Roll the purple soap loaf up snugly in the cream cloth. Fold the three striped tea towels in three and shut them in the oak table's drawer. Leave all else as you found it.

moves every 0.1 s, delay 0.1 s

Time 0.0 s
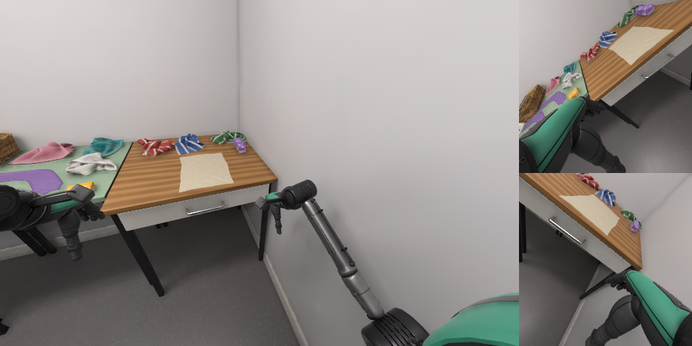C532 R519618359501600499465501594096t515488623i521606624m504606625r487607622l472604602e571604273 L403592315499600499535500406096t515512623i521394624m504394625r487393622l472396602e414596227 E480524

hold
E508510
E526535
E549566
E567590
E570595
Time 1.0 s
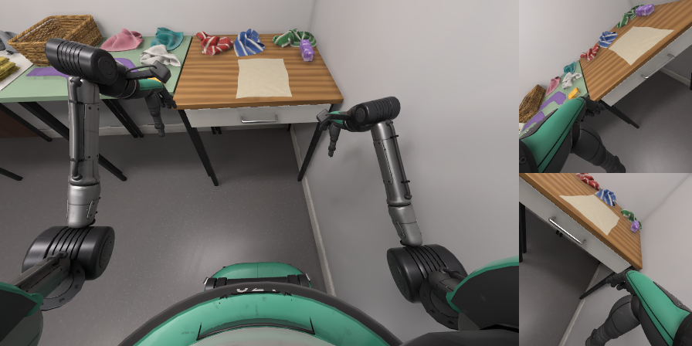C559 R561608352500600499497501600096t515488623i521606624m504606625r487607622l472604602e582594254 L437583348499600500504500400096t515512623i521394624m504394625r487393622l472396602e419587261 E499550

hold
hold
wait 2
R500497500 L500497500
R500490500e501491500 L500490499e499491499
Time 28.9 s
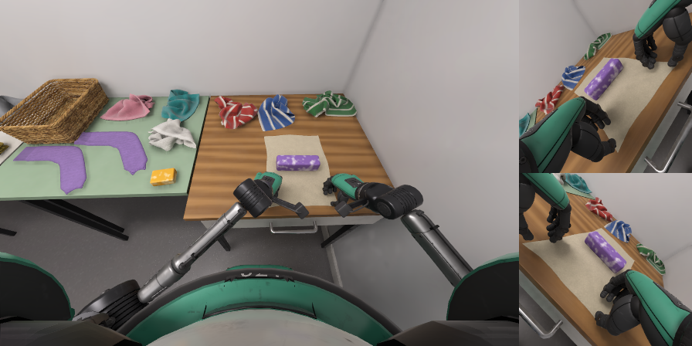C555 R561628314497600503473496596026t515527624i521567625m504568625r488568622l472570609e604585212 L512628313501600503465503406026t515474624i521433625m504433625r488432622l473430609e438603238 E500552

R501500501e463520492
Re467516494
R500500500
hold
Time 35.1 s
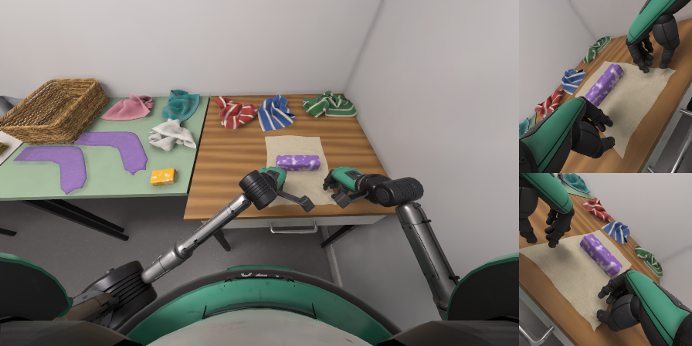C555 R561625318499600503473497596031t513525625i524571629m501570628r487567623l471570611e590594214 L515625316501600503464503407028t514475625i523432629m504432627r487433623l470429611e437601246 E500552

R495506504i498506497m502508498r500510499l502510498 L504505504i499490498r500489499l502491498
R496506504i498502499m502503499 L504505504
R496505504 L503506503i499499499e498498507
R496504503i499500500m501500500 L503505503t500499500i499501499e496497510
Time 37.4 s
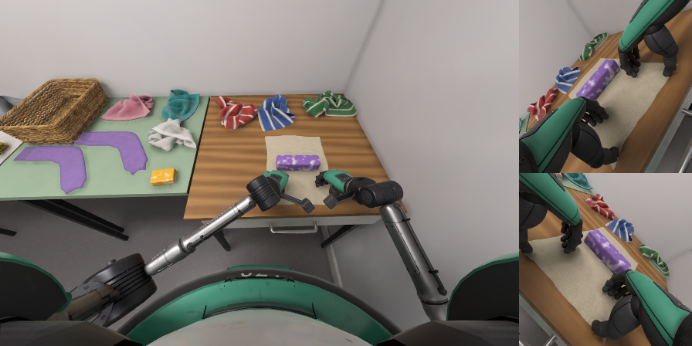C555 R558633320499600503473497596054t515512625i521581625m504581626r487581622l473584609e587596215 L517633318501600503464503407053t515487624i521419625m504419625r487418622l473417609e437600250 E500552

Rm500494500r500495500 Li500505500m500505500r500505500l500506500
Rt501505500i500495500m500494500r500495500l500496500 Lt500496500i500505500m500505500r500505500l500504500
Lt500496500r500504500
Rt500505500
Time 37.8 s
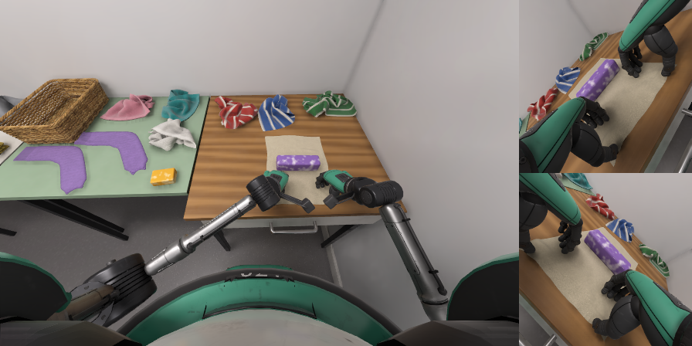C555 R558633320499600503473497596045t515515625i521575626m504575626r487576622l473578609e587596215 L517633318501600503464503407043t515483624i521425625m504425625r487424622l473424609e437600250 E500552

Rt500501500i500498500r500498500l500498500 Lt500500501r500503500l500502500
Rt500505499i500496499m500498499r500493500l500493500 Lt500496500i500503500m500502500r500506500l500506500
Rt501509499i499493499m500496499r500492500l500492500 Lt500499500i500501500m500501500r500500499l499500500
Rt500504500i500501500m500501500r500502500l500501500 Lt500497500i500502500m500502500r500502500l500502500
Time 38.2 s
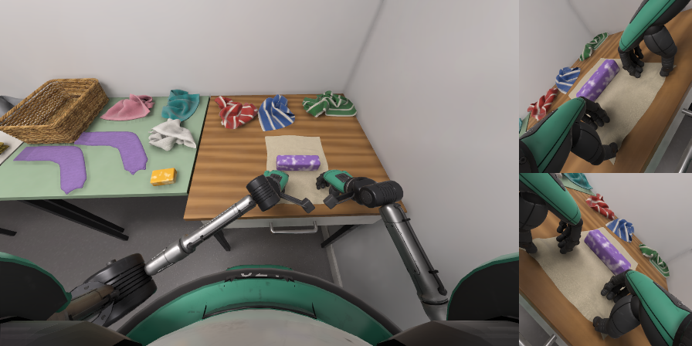C555 R558633320499600503473497596038t515518625i521571626m504572625r487571622l473573609e587596215 L517633318501600503464503407038t515481625i521428625m504427625r487429622l473427609e437600250 E500552

Rl500505500 Lt500499500i500499500m500499500r500497500l500497500
hold
R500501500 Lt500499500
Rt500505500i500494500m500495500r500494500l500495500 Lt500494500i500505500m500505500r500505500l500505500
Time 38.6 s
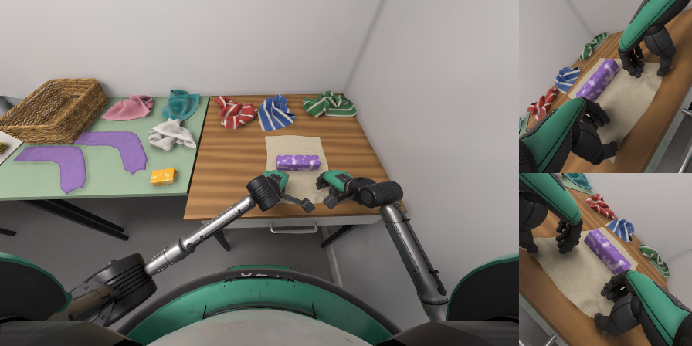C555 R558633320499600503473497596034t515523624i521572626m504572625r487573622l473574609e587596215 L517633318501600503464503407036t515479624i521429625m504428625r487428622l472426609e437600250 E500552

R500501500i500494500
Ri500494500m500495500l500495500 Li500505500m500506500r500505500l500505500
Rt500504500i500495500m500495500r500495500l500495500 Lt500495500i500505500m500505500r500505500l500504500
Ri500498500m500499500r500494500l500494500 Lt500496500
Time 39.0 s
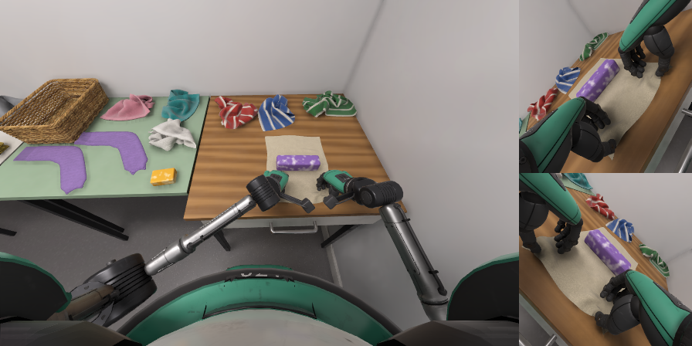C555 R558633320499600503473497596025t515527624i521566626m504568625r487567622l472570609e587596215 L517633318501600503464503407026t515474624i521433625m504433626r487433622l472431609e437600250 E500552

Rt501507498i500496499m500498499r500494500l500494500 Lt500497499i500502499m500501499r500506500l500506500
Rt501511497i499494498m500497499r500495500l500495500 Lt501493498i500504499m500503499r500506500l500507500
Lt501490498i500505499m500503499r500505500
Rl500498500
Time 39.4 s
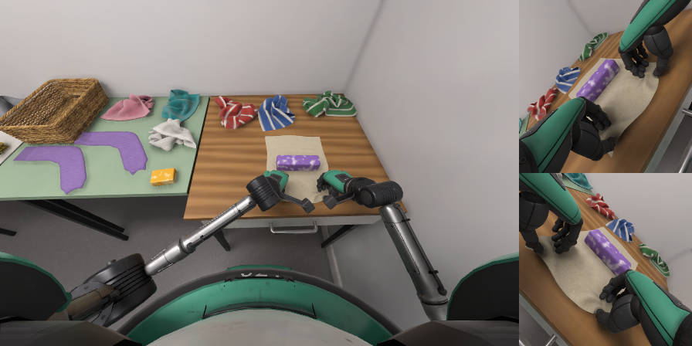C555 R558633320499600503473497596015t516533623i521562625m504565625r487561622l472563609e587596215 L517633318501600503464503407018t515470624i521437625m504436625r487439622l472437609e437600250 E500552

Rt500502500r500499500 Lt500495499
Rt500501500i500499500m500499500r500499500l500498500 Li500502500m500502500r500502500l500502500
Lt500501500i500501500
Rr500498500 Lt499503501r500502500
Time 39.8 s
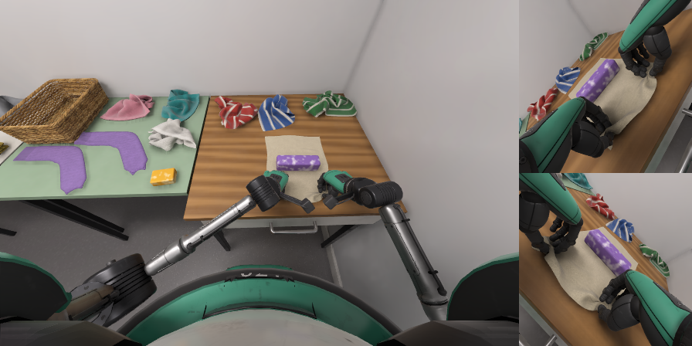C555 R558633320499600503473497596006t516539622i520558624m504562624r487559622l472560609e587596215 L517634318501600503464503407006t516462622i521442624m504439624r487442622l472441609e437600250 E500552

Rt500499501l500499500 Lr500502500l500501500
R500500500t501510497i500494499m500496499 L500500500t501491497i500505498m500503499
R500501500t503523489i500487495m500493497 L500501500t503476490i499513495m501507497l500501500
R500502500t504531483i499483492m500490496r500499500l500499500 Lt505467482i499518492m501510496
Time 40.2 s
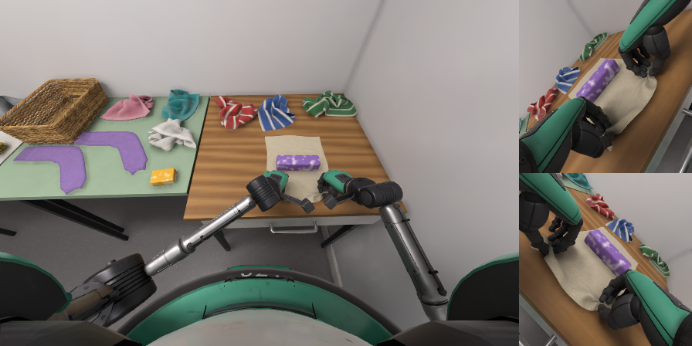C555 R558633320499600503473497596001t516542621i520555624m504560624r487557622l472559609e587596215 L517634318501600503464503407002t516460622i521444624m504442624r487444622l472442609e437600250 E500552

Ri499482492m500492497r500498500l500498500 L500501500i499517493r500501500l500501500
Rt504522488 Lt504472484i500518492m500506498r500502500l500502500
Rt506521488m501492497r500498500l500498500 Lt505472484i500519492m500506498
Rt506521487i503479491m501491496r500498500l500498500 Lt504472484i499520492m500507498r500502500l501502500
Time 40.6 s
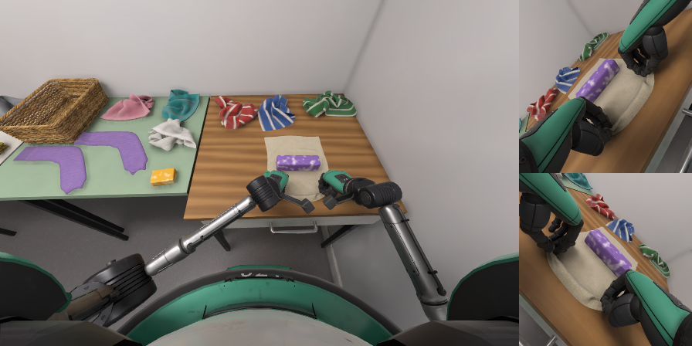C555 R558633320499600503473496596000t513550618i517557624m504558624r487555622l472557609e587596215 L517634319501600503464504407000t516454620i524444624m504446623r487446622l472444609e437600250 E500552

Rt506522487m501490496r500497500l500497500 Lm500508497r500502500l501502500
Lt504473484i495520491r500503500l500503500
Ri502478490m500489496 Li501523490m501509496
Rt506523487 L499501500m502510496
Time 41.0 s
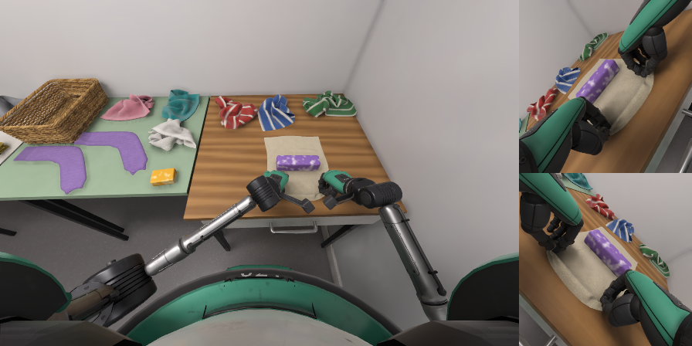C555 R558633320499600504473496596000t514550618i518557625m504558624r487552622l472554609e587596215 L517634319501600503464504407000t512453620i518443625m503445624r487448622l472447609e437600250 E500552

hold
Rt505522487i499478490m501490495r500499500l501499500 Lt505472484m502510496r500501500l500501500
Rm502489495
Rr500498500l500498500 Lt505472483
R500499500i498478490m501489495 L500499500t505472483i496523489m500511495r500501500l501501500
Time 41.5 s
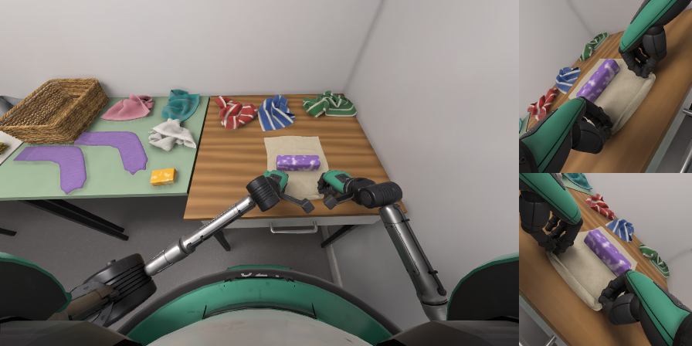C555 R558633320499600504473496596000t515553618i521555625m503556625r487552622l473554609e587596215 L517634319501600503464504407000t516453621i523444625m505446625r487450622l472448609e437600250 E500552

R500495501 L500495501
R500489503t505522487 L500489503i496524489
R500483505t505523486m501489495 L500483505t505471483
R500480506 L500480506r500501500
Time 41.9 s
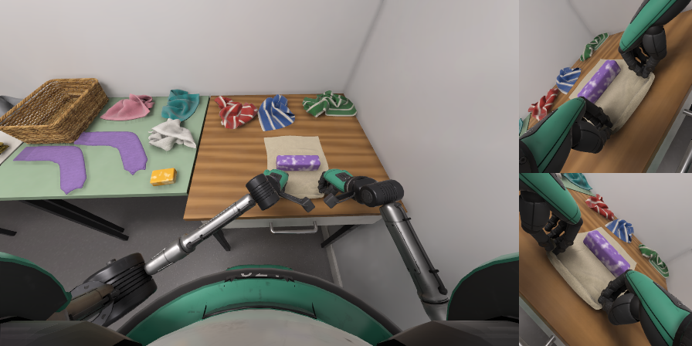C555 R558631321499600503473497596000t515552618i521554625m503556625r487550622l472552609e587596216 L517632319501600503464503407000t515453621i522444626m504447625r487451622l473449609e437600250 E500552

R500480507i498478489m502488494r500499500l500499500e500502513 L501479507l500501500
R500482509498499500500e499503517 L501481509498500501500t505470482i497525488m501511494e504495516
R500484513497499499500e500503524 L501483513497500501500e502490525
R500486516496500499500 L500486516496500502500e502489527
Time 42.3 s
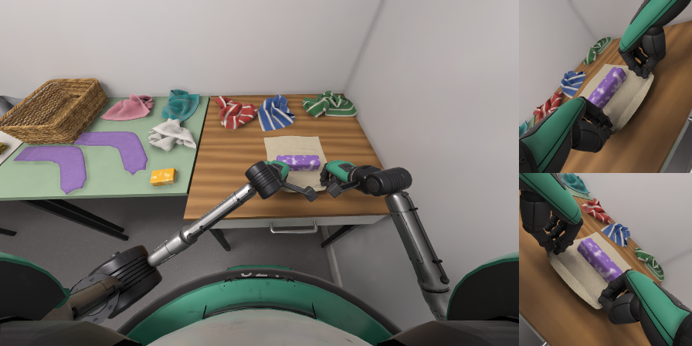C555 R558624324499600502473497596000t515552619i521555625m504556625r487550622l472551609e587597221 L517624322501600502464503407000t515453621i522443626m504447625r487452622l473450609e438599255 E500552

R500486517496500499500 L500486517496500502500e506490523
R500488515496500499500 L500488515496500501500e507492518
R500489512497500499500 L501489512497500501500e504492516
R499493507 L500493507e501493512
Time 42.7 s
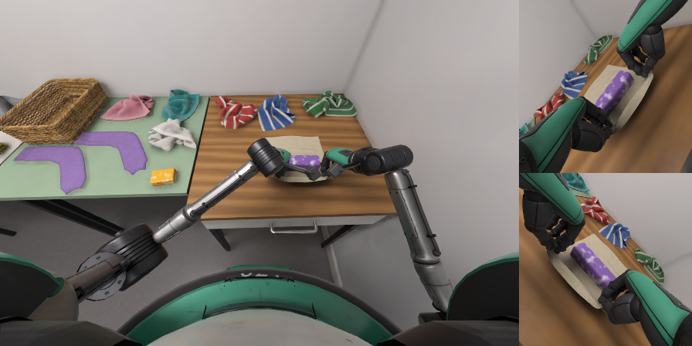C555 R558618330501600497472503596000t515552619i521555625m504556625r487549622l472551609e588598233 L517618328499600497464497407000t515452621i522443626m503447625r487452622l473450609e440595264 E500552

hold
hold
L500500500
hold
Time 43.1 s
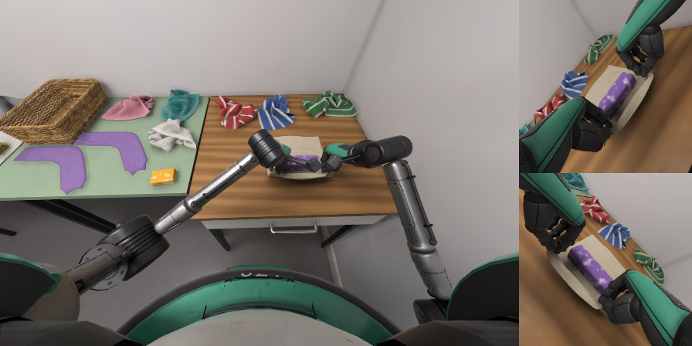C555 R557616332501600495473505596000t515552619i521555625m504556625r487549622l472551609e588598237 L517617330498600495464495407000t515452621i522443626m503447625r487452622l473450609e440593267 E500552

R500500501499500500500 L500499501499500500500
R500498504498500499500 L500498504498500500500
R500496509497500499500 L500497509497500501500
R500495514496500499500 L501495514496500502500
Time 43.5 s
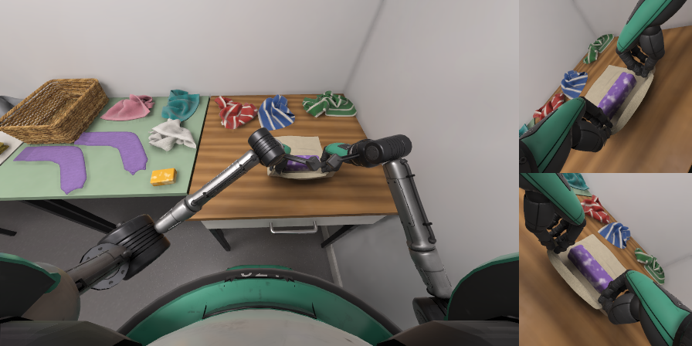C555 R557616332502600494473506596000t515552619i521555625m504556625r487549622l472551609e587598238 L517616331498600494464494407000t515452621i522443626m503447625r487452622l473450609e441593268 E500552

R500494517494500499500 L501493517495500502500
R500493519494500498500 L501493519494500502500e508484522
R500493519494500498500 L501493519494500503500e505480525
R499494519493500498500 L500493520493500503500e508481523
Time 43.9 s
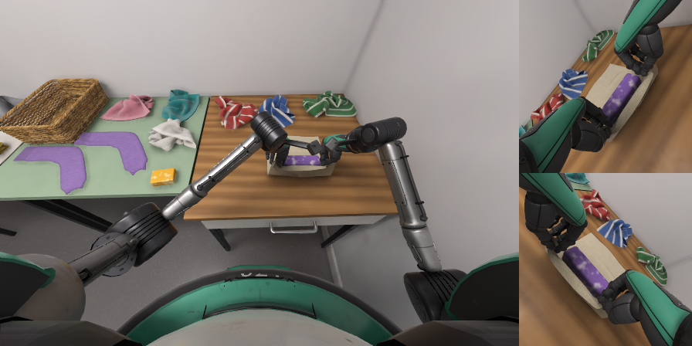C555 R557614339504599487473514595000t515552619i521555625m504556625r487549622l472551609e586596249 L517614337495599487464486408000t515452621i522443626m503447625r487452622l473450609e444588274 E500552

R500495519492500498500 L500495519493500503500
R500499520491500498500 L501499520492499503500
R500503520490500497500 L501503521490498504500
R499505521490500497500i498477489 L501505521489498504500
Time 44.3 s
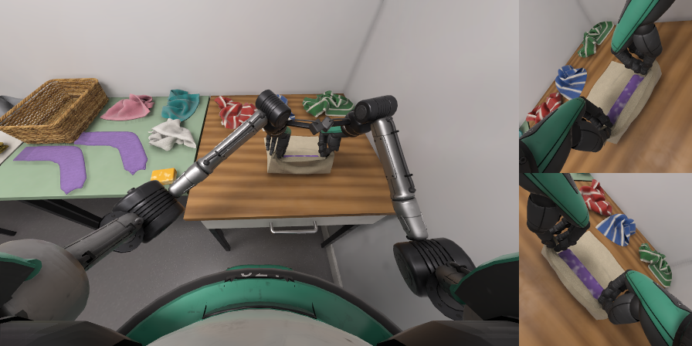C555 R557612346507597476474525593000t515552619i521555625m504556625r487549622l472551609e584592262 L517612345491597477466475409000t515452621i522443626m503447625r487452622l473450609e449581283 E500552

R499505521490500497500 L501505520490499504500e519474518
R500507519490500497500 L501507518490499504500e517470519
R500509517490500497500 L501509518491498504500e519468517
R500513516490500497500 L501513516491497504500e524468514
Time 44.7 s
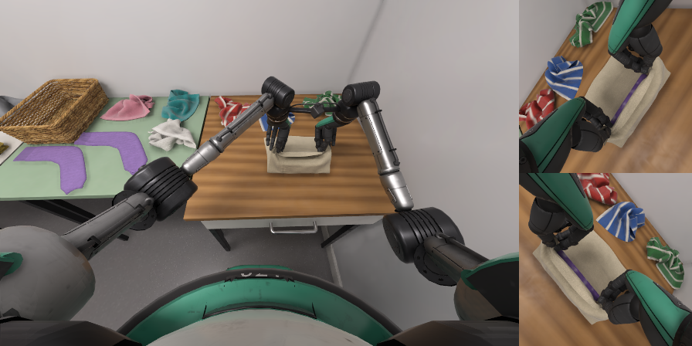C555 R557615354511592461475540588000t515553619i522554625m504556625r487549622l472551609e580586275 L517615353487591461469459414000t515452621i522443626m503447625r487452622l473450609e457571290 E500552

R500513515491500497500 L501513515491498503500e529466510
R500511512493500498500 L500512512493498502500e532468507
R499507508496500499500 L499508509496498502500
R500503504498500499500 L498504504
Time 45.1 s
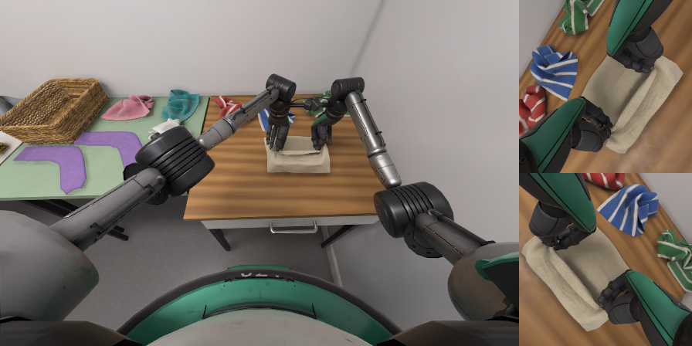C555 R557619359514585449477553582000t515553619i522554625m504556625r487549622l472551609e574579284 L517619358484585449474447419000t515452621i522443626m503447625r487452622l473450609e469557294 E500552

hold
L499501500500500500500
R499500500
hold
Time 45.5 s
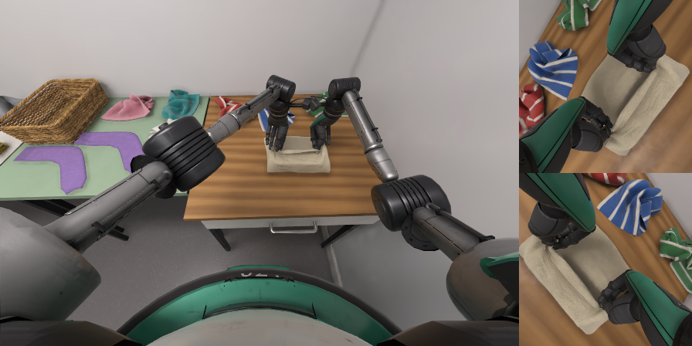C555 R557620360515584447477555580000t515553619i522554625m504556625r487549622l472551609e573577286 L517621359484584448475446420000t515452621i522443626m503447625r487452622l473450609e473553295 E500552

hold
R500501501501500500500 L499500501502500500500
R500502502502500501500 L499502503503500499500
R500504504502500501500 L499504504505500498500e485510502
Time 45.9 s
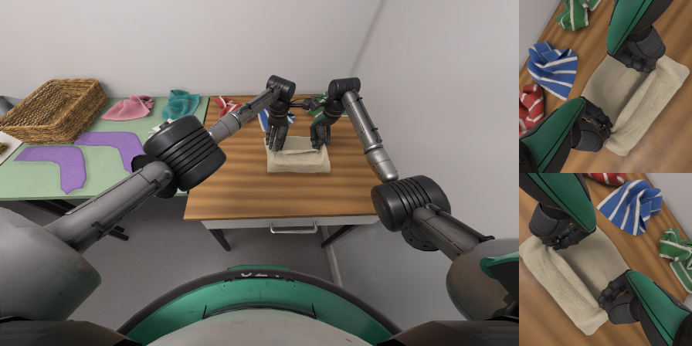C555 R557621361515584448477554581000t515553619i522554625m504556625r487549622l472551609e573578286 L517621360484584449475446419000t515452621i522443626m503447625r487452622l473450609e473553295 E500552

R500506505502500501500 L500506504506500498500e482511502
R500508504502500500500 L500508502505500498500e485510501
R500509501 L500509500503500499500e492506500
R500507500 L500508499e496503500
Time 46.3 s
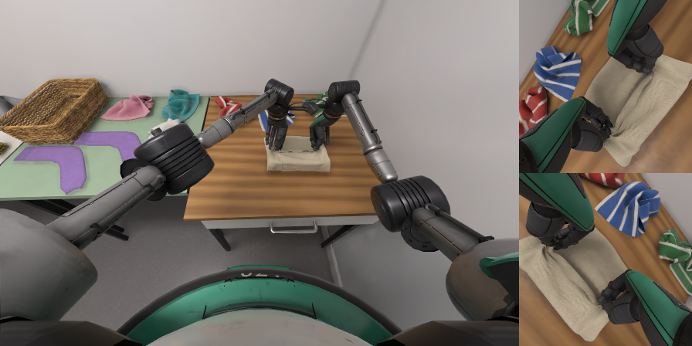C555 R557623362514586450477552582000t515553619i522554625m504556625r487549622l472551609e573578286 L517623361486588455474453416000t515452621i522443626m503447625r487452622l473450609e467557295 E500552

R500506499 L500508499501500500500e498502500
hold
hold
hold
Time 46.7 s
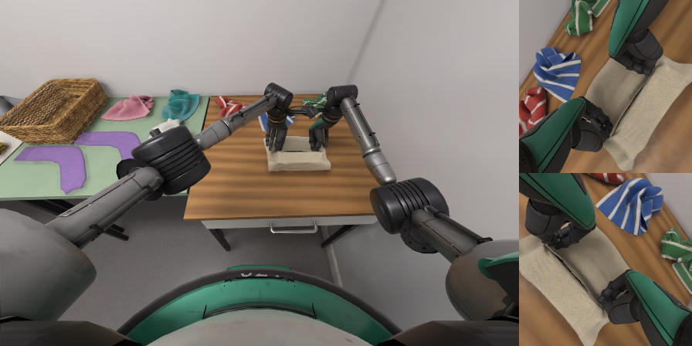C555 R557625362514586450477552582000t515553619i522554625m504556625r487549622l472551609e573579285 L517625362486589457473455415000t515452621i522443626m503447625r487452622l473450609e466558295 E500552

hold
R500500501t504519489i498480491m500490495r500501500l500501500 L499503500t505475485i497523490m501509495r500499500l499499500
R500500502501500501500t502502498i499493496m500498498r500508500l499507501 L499503500501500500500t502492495i498510495m501500498r500492500l498492501
R500499503502500501500t501481505i500508500m500508500r500513500l499512500 L499502501502500499500t500513502i499495499m501490500r500485500l499486501e492501502
R501499503503500501500t501474506i501512500m501511500r500517501l501515500 L499502502503500499500t500521503i498489499m501486500r500483500l500484500e490501503
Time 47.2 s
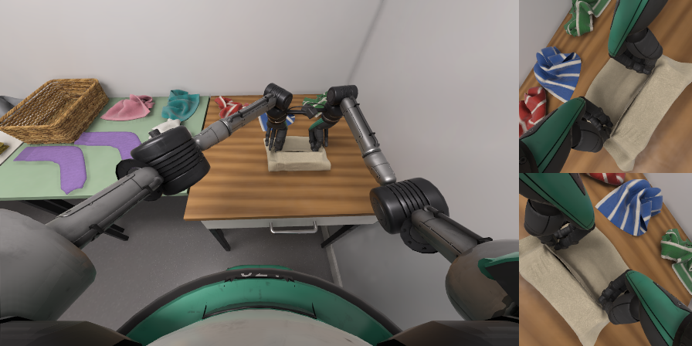C555 R557626363514586451476551583000t515552618i521556626m503556625r487553622l471555610e573579285 L517625362487590458473456414000t515453621i522443626m503445625r487448622l471446610e465558295 E500552

R500499503503500500500t500471506m500512500r500511500l501510500 L499500503503500499500t501525504i499488500m501487500e491500502
R500500502503500501500t500482502m500506500r500507499l501508500 L499499502503500499500t501521502i500492500m500493500r500493500l501493499e492500502
R500499502503500501500t500490501 L499497502503500499500t500514501i500498500m500498500l501496500e492499502
R501500502503500501500t500495500m500499500 L499498502503499499500t500502500m500501500e492499502
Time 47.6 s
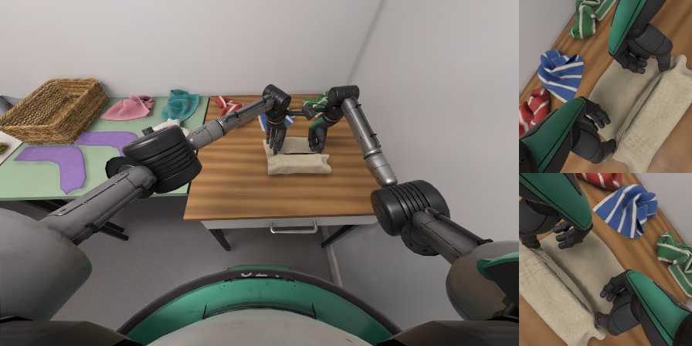C555 R557626364513588455476547585028t515524624i521567626m504568625r487567622l472568610e574579284 L516625363488592462473460413031t515477624i521432625m504431625r487433622l472432609e462558296 E500552

R500500502t500498500 Lt500495500m500501500e494498502
R500500501502500500500 L500499502501500499500t500493500
R500499501t500503500
Rt500504500
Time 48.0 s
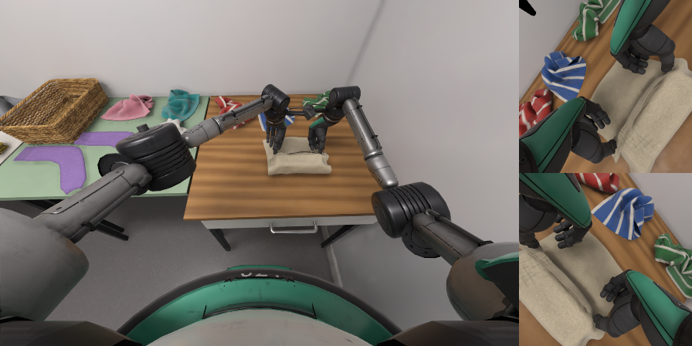C555 R557626365512590458475544586031t515522624i521568626m504567625r487568621l472570609e574580283 L516625364489593464473462412027t515475624i521432625m504432625r487432622l473430609e459557297 E500552

R500499500t500504500
hold
hold
R500500502501500501500 L499500502502500500500
R500500504503500501500 L499500504504500499500e493498502
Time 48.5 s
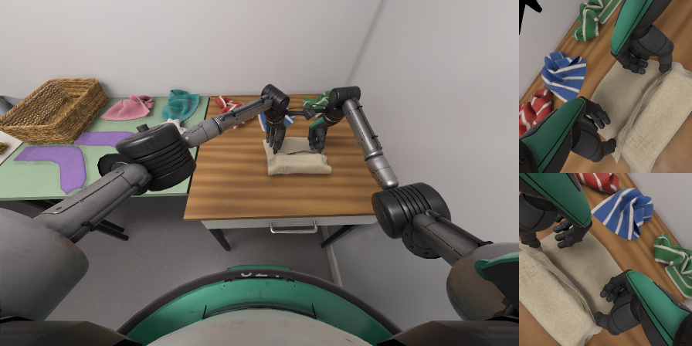C555 R557625365512590458475544586026t515526624i521568626m504567625r487568621l472570609e574580283 L516625364489593464473462412026t515474624i521432625m504432625r487432622l473430609e459557297 E500552

R501500507506500501500 L499500506505500498500e491497503
R501500508507500502500 L499500508506500498500e491497502
R501500509508500502500 L499501509507500498500
R501499509508500502500 L499500509508500497500
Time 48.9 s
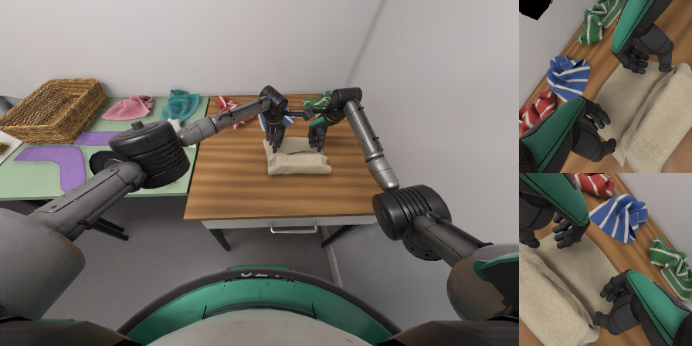C555 R557626368510593464475537589026t515526624i521568626m504567625r487568621l472570609e575581282 L516625366491595470472468409026t515474624i521432625m504432625r487432622l473430609e456557297 E500552

R502498508508501502500 L498498508507500497500
R502495507508501502500 L496495507507500498500
R502489504507501502500 L494489505506500498500
R502483501507502502500 L492484502505500498500
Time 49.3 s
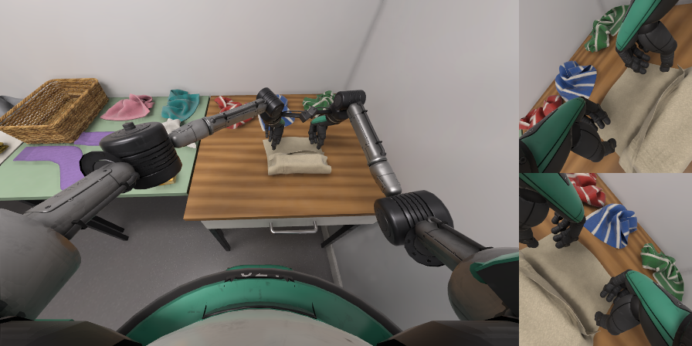C555 R558625372507596475474526593026t515526624i521568626m504567625r487568621l472570609e576583280 L515625370494598480471479407026t515474624i521432625m504432625r487432622l473430609e452557297 E500552

R502479499506503502500 L490480501505500498500
R503480499506503501500 L491480500505500498500
R503482500505502501500 L492483501504500499500
R502488500503501501500 L494488501503500499500
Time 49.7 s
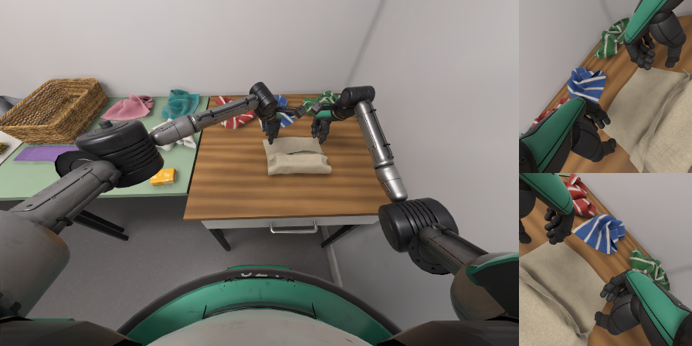C555 R558618372504599483477517596026t515526624i521568626m504567625r487568621l472570609e578584277 L512617371496599488470487405026t515474624i521432625m504432625r487432622l473430609e443557298 E500552

R501494500 L497494500
R500498500
hold
hold
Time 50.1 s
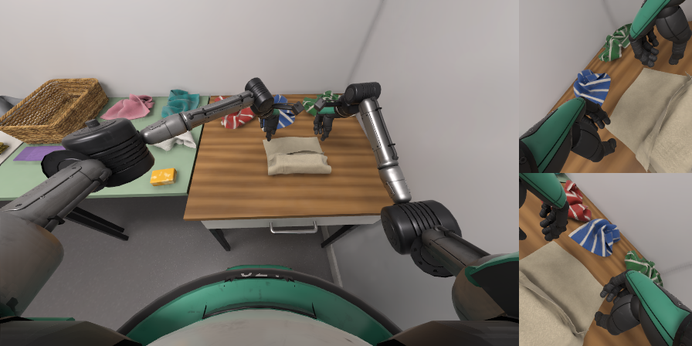C555 R559614373503599486478514596026t515526624i521568626m504567625r487568621l472570609e579585277 L510614371497599490470490405026t515474624i521432625m504432625r487432622l473430609e440556298 E500552

R496499494501501500500t500497500i500503499m500503500r500503500l500503500 L494499497501502500500
R492499488502502500500t500492500i500508499m500509500r500508500l500509500 L486498495502505499500
R488498481503503501500t500486500i500514500m500514500r500513500l500513500 L475497492503509499500e466499494
R485497477504504501500t500483500i500517500m500517500r500515501l500517499 L469496489503512498500e459498491
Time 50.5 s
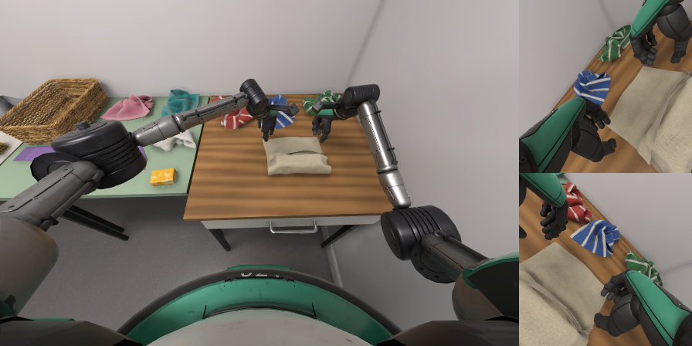C555 R557614370503599488480512597036t515521624i521573625m504573625r487573621l472575610e579586274 L506614370497600492466492406026t515474624i521432625m504432625r487432622l473430609e436556297 E500552

R483498474505505501500t500485500i500514500m500514500r500514500l500514499 L465495488503513498500
R483499473504505500500 L466496488503513498500
R483500474504505501500 L468496489504512498500
R482502475503505501500 L472498490503512498500
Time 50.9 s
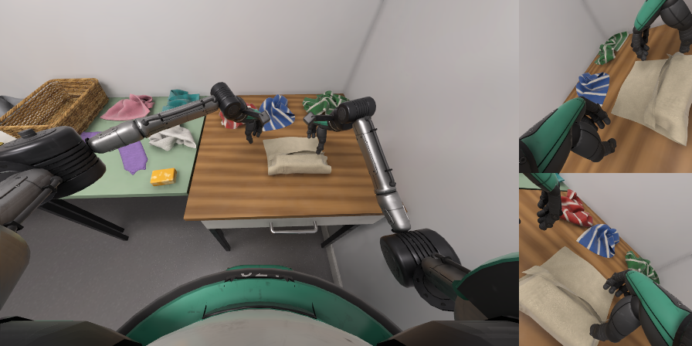C555 R550613359501600495486506599068t515505624i521588625m504589625r487589622l472592608e579593265 L493612365499600498449498414026t515474624i521432625m504432625r487432622l473430609e419556292 E500552

R480508476503505501500 L479499491501511499500
R479512477502506500500 L486499493500510500500
R482512481502505500500 L491500495499508500500
R486508487501504500500 L494500496500506500500
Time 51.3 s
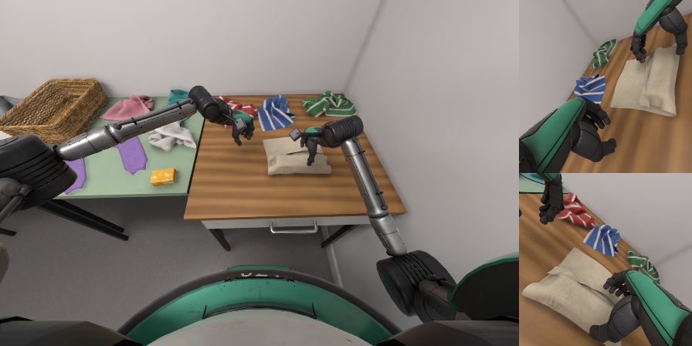C555 R542617350500600499494501600070t515504624i521589625m504589625r487589621l472592608e577598255 L485612362500600500437500422026t515474624i521432625m504432625r487432622l473430609e409555286 E500552

R492505493
R498502498500501500500
hold
hold
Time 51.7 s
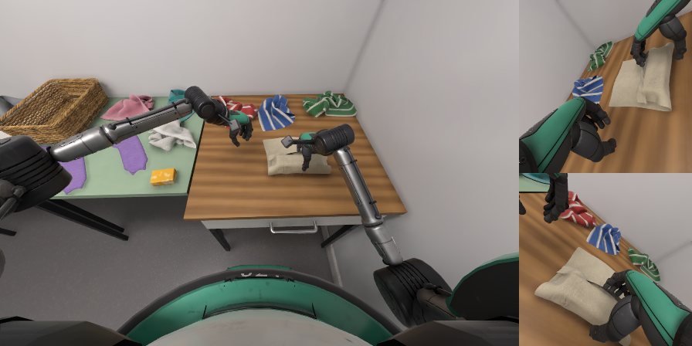C555 R540619347500600500497500600070t515504624i521589625m504589625r487589621l472592608e575599251 L484612361500600501434500425026t515474624i521432625m504432625r487432622l473430609e407555285 E500552

R500501500
R500503500
R500506500
R500508500
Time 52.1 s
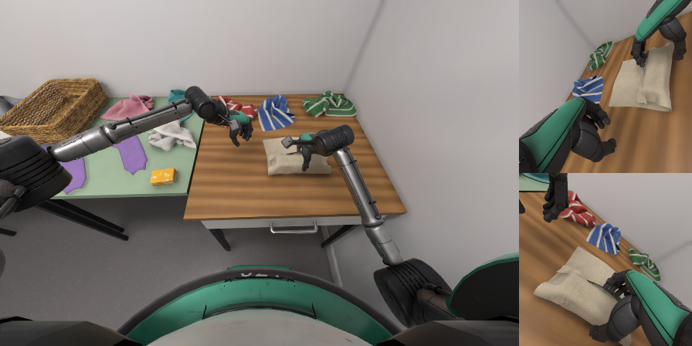C555 R540620347500600500497500600070t515504624i521589625m504589625r487589621l472592608e575599251 L484612361500600500434500425026t515474624i521432625m504432625r487432622l473430609e407555285 E500552

R500509500
R500509501
R500509501
R500509500
